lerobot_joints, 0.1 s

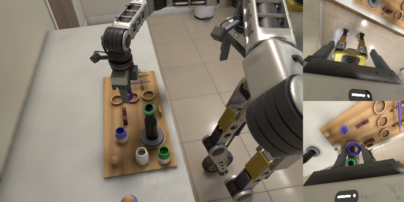R joints 85 30 -86 88 85 -91 -101, 491 -125 224, 1 0 -100, -38 -92 0, 42. L joints 105 17 -71 130 -64 98 -63, 214 28 371, 0 0 -100, 0 -100 0, 110. Torso joints 455. Base. Camera 535 413 763, -16 -66 -74, -96 29 -5
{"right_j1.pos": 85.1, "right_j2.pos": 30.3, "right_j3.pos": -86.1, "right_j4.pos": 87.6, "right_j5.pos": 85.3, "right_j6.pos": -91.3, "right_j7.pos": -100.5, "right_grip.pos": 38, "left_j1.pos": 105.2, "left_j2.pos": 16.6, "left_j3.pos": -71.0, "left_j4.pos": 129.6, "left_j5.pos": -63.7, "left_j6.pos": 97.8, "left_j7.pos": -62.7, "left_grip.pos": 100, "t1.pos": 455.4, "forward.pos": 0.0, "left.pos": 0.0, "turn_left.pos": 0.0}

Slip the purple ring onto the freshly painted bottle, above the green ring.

{"right_j1.pos": 86.3, "right_j2.pos": 28.3, "right_j3.pos": -85.9, "right_j4.pos": 94.9, "right_j5.pos": 86.6, "right_j6.pos": -92.6, "right_j7.pos": -99.6, "right_grip.pos": 29, "left_j1.pos": 105.3, "left_j2.pos": 16.6, "left_j3.pos": -71.0, "left_j4.pos": 129.5, "left_j5.pos": -63.6, "left_j6.pos": 97.9, "left_j7.pos": -62.7, "left_grip.pos": 100, "t1.pos": 454.8, "forward.pos": 0.1, "left.pos": 0.0, "turn_left.pos": 0.0}
